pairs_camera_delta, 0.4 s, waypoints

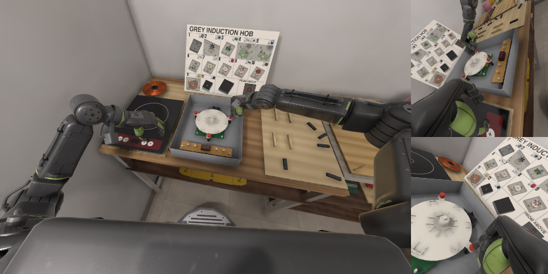R 131 -107 659, -12 54 83, -34 -81 48, 0, tips 21 44 80, 17 48 125, 6 44 74, -10 41 66, -22 39 59. L -204 -3 542, 2 55 84, -83 47 -29, 37, tips 15 -21 124, 23 -73 125, 7 -72 125, -10 -40 66, -22 -39 60. Base. Head 3 55. Camera 550, 0 -57 -82

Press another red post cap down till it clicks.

R: position x=-1 y=+7 z=+7 rotation rx=-0.1 ry=+0.0 rz=+0.0 thumb thumb_x=+0 thumb_y=+1 thumb_z=+0 index index_x=+0 index_y=-1 index_z=+0 middle middle_x=+0 middle_y=+0 middle_z=+0 ring ring_x=+0 ring_y=+0 ring_z=+1 little little_x=+1 little_y=+0 little_z=+0 | L: position x=+0 y=+0 z=+0 grip=-1 thumb thumb_x=+0 thumb_y=+0 thumb_z=+0 index index_x=+0 index_y=-1 index_z=+0 middle middle_x=+0 middle_y=+0 middle_z=+0 ring ring_x=+0 ring_y=+0 ring_z=+0 little little_x=+0 little_y=+0 little_z=+0 | base forward=+0 left=+0 turn_left=+0.0
